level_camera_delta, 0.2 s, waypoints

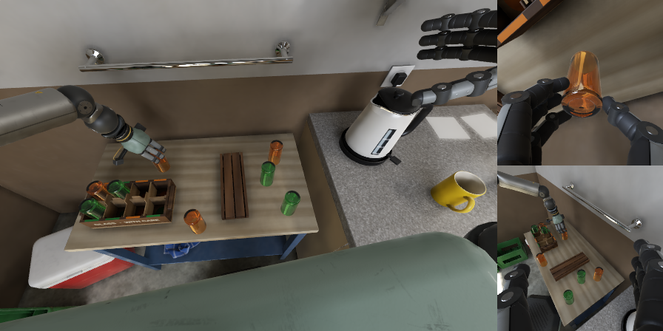R 264 162 285, -79 44 43, 45 -7 89, 126, tips 0 -75 145, 23 74 147, 0 74 147, -23 74 147. L -355 605 461, 19 95 24, -86 4 51, 48, tips 0 36 145, 23 -22 146, 0 -30 146, -23 -16 147. Base. Camera 707, 0 83 55, 100 0 0

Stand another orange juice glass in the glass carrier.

R500500500t500500500i500500500m500500500r500500500 L500500500500500500482t500478495i500511498m500511498r500510496 B500500500
